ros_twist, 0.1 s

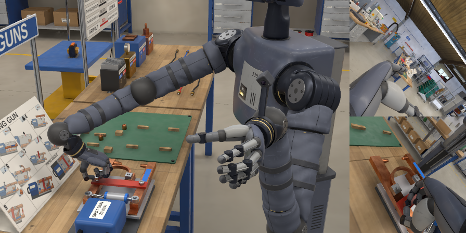R 552 -199 57, 0 0 -100, -100 -1 0, 6, tips 17 30 106, 18 60 108, 6 44 74, -10 40 66, -21 40 59. L 461 489 501, 100 7 4, 8 -99 -11, 96, tips 15 12 123, 21 -106 124, 4 -106 125, -13 -107 122, -28 -104 102. Base. Camera 737 1124 872, -30 -86 -41, -95 33 -1

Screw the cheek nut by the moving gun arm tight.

right_twist: {linear: {x: 0.000, y: 0.000, z: 0.000}, angular: {x: 0.00, y: 0.00, z: -0.17}}
right_gripper: {position: 0.000}
right_thumb: {thumb_x: 0.000, thumb_y: 0.000, thumb_z: 0.000}
right_index: {index_x: 0.005, index_y: -0.010, index_z: -0.002}
right_middle: {middle_x: 0.000, middle_y: 0.000, middle_z: 0.000}
right_ring: {ring_x: 0.000, ring_y: 0.000, ring_z: 0.000}
right_little: {little_x: 0.000, little_y: 0.000, little_z: 0.000}
left_twist: {linear: {x: 0.000, y: 0.000, z: 0.000}, angular: {x: 0.00, y: 0.00, z: 0.00}}
left_gripper: {position: 0.096}
left_thumb: {thumb_x: 0.000, thumb_y: 0.000, thumb_z: 0.000}
left_index: {index_x: 0.000, index_y: 0.000, index_z: 0.000}
left_middle: {middle_x: 0.000, middle_y: 0.000, middle_z: 0.000}
left_ring: {ring_x: 0.000, ring_y: 0.000, ring_z: 0.000}
left_little: {little_x: 0.000, little_y: 0.000, little_z: 0.000}
cmd_vel: {linear: {x: 0.000, y: 0.000}, angular: {z: 0.00}}
